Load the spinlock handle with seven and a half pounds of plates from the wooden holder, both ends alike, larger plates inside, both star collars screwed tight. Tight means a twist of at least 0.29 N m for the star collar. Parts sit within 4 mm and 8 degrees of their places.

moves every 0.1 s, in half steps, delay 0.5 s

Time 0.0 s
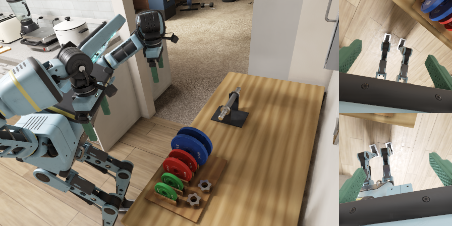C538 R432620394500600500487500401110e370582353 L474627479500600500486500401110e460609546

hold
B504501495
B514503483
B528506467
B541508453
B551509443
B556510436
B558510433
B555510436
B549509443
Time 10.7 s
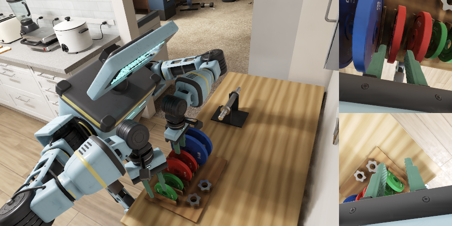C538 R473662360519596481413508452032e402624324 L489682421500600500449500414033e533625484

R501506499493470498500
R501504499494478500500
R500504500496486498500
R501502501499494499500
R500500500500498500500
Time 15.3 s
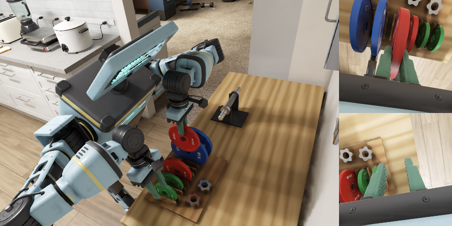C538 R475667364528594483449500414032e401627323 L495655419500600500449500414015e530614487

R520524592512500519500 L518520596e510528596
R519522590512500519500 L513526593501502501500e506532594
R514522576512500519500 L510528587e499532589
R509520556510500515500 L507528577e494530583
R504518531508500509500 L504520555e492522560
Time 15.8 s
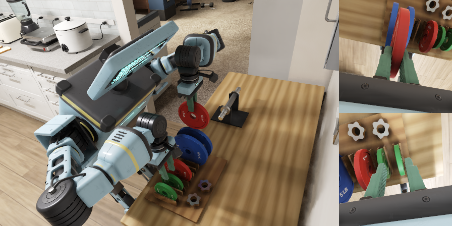C538 R480674388510599494449500414032e424624329 L506646440500600500450500414015e533612506

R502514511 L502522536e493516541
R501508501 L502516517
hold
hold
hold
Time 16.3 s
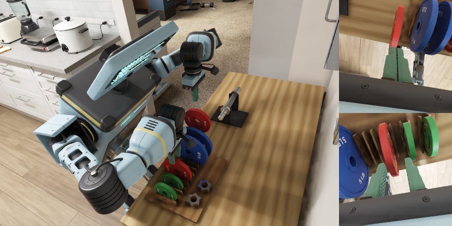C538 R484680408493600504449500414032e444627341 L510654463500600499449499414000e534620531

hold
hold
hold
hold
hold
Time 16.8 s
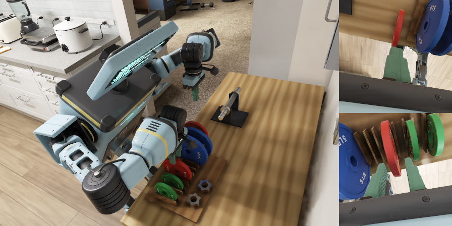C538 R485682409493600505449500414032e446628342 L510656466500600500449500414000e534623537

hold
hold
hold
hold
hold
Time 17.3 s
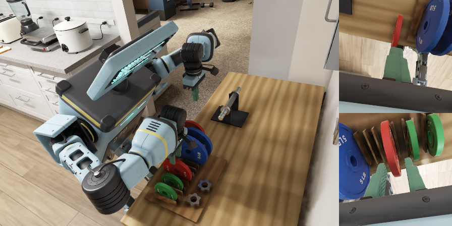C538 R485682409493600505449500414032e446628342 L510656466500600500449500414000e534623537

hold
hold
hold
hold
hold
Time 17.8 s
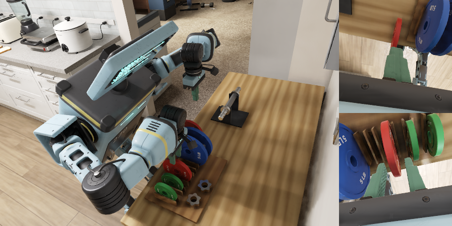C538 R485682409493600505449500414032e446628342 L510656466500600500449500414000e534623537

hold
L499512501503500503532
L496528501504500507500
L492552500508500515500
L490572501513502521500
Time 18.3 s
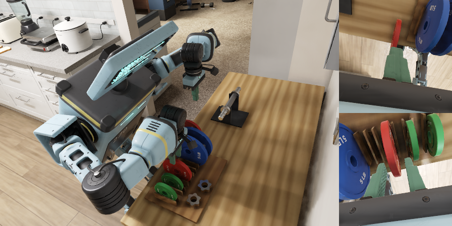C538 R485682409493600505449500414032e446628342 L510656466500600500449500414000e534623537

L487586501515502526500e513546488
L487588501515502526500e512546487
L487576501513502521500e511540485
L489560502510502518500
L491538502
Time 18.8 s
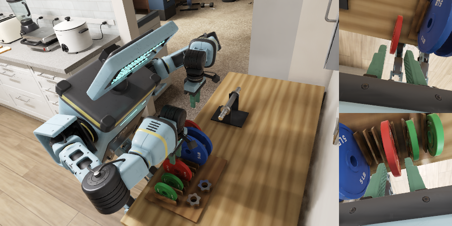C538 R485682409493600504449500414032e446628342 L509664467492600505449500414032e535626536

L496520501501500504500
hold
L500502500
L500500500
hold
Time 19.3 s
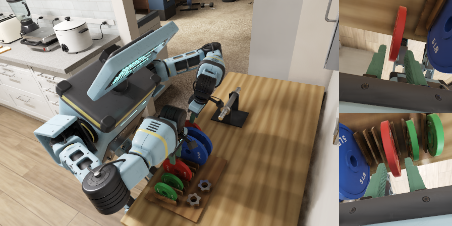C538 R485682409493600505449500414032e446628342 L506685467472594518447500415032e538638532

hold
L499506501
L497512503
L494522505
L490530506
L490534506
L490532506
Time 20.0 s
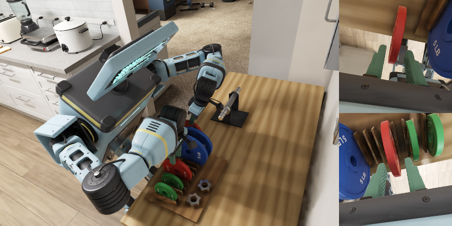C538 R485682409493600505449500414032e446628342 L505686467471594518447500415032e538640532

L493524504
L496516501
L499508501501500499500
L499502501
hold
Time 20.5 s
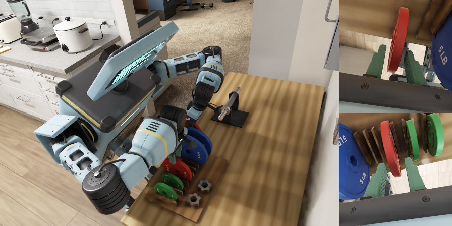C538 R485682409493600505449500414032e446628342 L503694468471594518447500415032e538643533

L500498500500500500468
hold
hold
hold
L501498501
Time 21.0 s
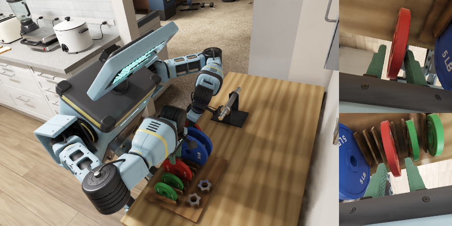C538 R485682409493600505449500414032e446628342 L502697469471594519447501415032e538645533

L501488501e500486503
L500472500
L499450499
L500430497
L501438499
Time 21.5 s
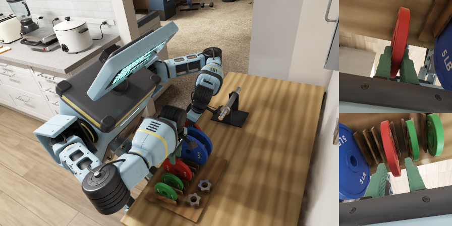C538 R485682409493600505449500414032e446628342 L502697469471594518447500415015e538645534

L501458499
L501478499
hold
L499494499
hold
